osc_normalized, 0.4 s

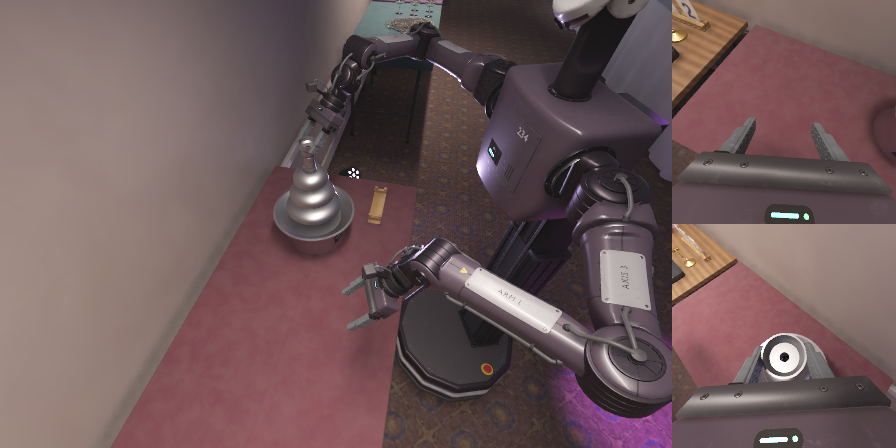R 594 -234 407, 59 31 -75, 48 -88 0, 56. L 527 221 257, 67 0 -74, 0 -100 1, 80. Base. Camera 591 591 984, -6 -66 -75, -99 11 -2

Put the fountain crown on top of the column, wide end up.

[0.002, -0.001, -0.062, -0.013, 0.008, 0.014, 0.15, 0.000, 0.000, 0.000, 0.000, 0.000, 0.000, -0.46, 0.000, 0.000, 0.000]
